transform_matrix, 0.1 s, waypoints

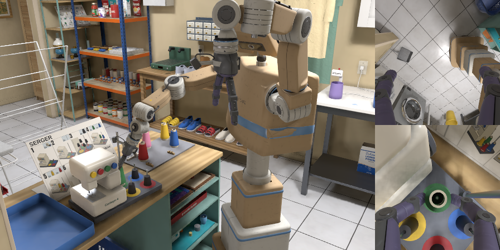R 605 -220 126, 47 -13 -88, -26 -97 0, 32, tips 0 -24 145, 0 24 146. L 328 463 613, 0 0 -100, 0 -100 0, 126, tips 0 75 146, 0 -74 147. Base. Camera 609 1259 906, -21 -91 -37, -97 23 -2
right matrix: 0.846 -0.260 0.465 0.605 -0.226 -0.965 -0.130 -0.220 0.483 0.004 -0.876 0.126; gripper: 0.032; thumb: 0.000 -0.024 0.145; index: 0.000 0.024 0.146
left matrix: 1.000 0.000 -0.002 0.328 0.000 -1.000 -0.002 0.463 -0.002 0.002 -1.000 0.613; gripper: 0.126; thumb: 0.000 0.075 0.146; index: 0.000 -0.074 0.147
base: 0.000 0.000 0.000

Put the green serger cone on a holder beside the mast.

right matrix: 0.845 -0.260 0.468 0.606 -0.226 -0.966 -0.128 -0.220 0.485 0.003 -0.874 0.122; gripper: 0.018; thumb: 0.000 0.003 0.134; index: 0.000 -0.016 0.126
left matrix: 1.000 0.000 -0.002 0.329 0.000 -1.000 -0.001 0.462 -0.002 0.001 -1.000 0.613
